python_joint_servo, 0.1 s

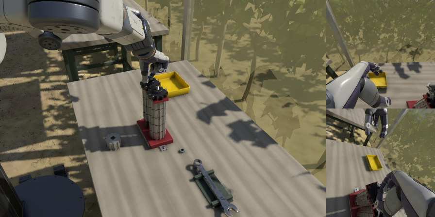R joints 110 47 -134 109 75 -25 30, 542 -167 219, -1 0 -100, 75 66 -1, 5, tips 18 32 106, 18 60 107, 7 45 63, -10 43 56, -22 41 51. L joints 33 16 -30 115 20 -86 68, 574 40 292, 15 -56 -82, -97 -26 0, 72, tips 15 -3 124, 24 -90 125, 6 -90 125, -10 -40 66, -21 -39 60. Torso joints 765. Base. Camera 274 -877 677, 32 73 -61, 92 -40 1
right.servo_j([1.928, 0.817, -2.330, 1.905, 1.305, -0.431, 0.524])
right.gripper.move(0.005)
right.move_thumb(0.018, 0.032, 0.106)
right.move_index(0.018, 0.060, 0.107)
right.move_middle(0.007, 0.045, 0.063)
right.move_ring(-0.010, 0.043, 0.056)
right.move_little(-0.022, 0.041, 0.051)
left.servo_j([0.581, 0.273, -0.517, 2.011, 0.357, -1.506, 1.184])
left.gripper.move(0.072)
left.move_thumb(0.015, -0.003, 0.124)
left.move_index(0.024, -0.090, 0.125)
left.move_middle(0.006, -0.090, 0.125)
left.move_ring(-0.010, -0.040, 0.066)
left.move_little(-0.021, -0.039, 0.060)
torso.move(0.765)
base.move(0.000, 0.000, 0.000)

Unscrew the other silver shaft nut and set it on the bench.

right.servo_j([1.873, 0.836, -2.262, 1.826, 1.718, -0.439, -0.077])
right.gripper.move(0.000)
right.move_thumb(0.018, 0.038, 0.103)
right.move_index(0.019, 0.053, 0.104)
right.move_little(-0.021, 0.041, 0.051)
left.servo_j([0.583, 0.272, -0.517, 2.009, 0.359, -1.508, 1.184])
left.move_middle(0.006, -0.089, 0.125)
left.move_little(-0.020, -0.039, 0.060)
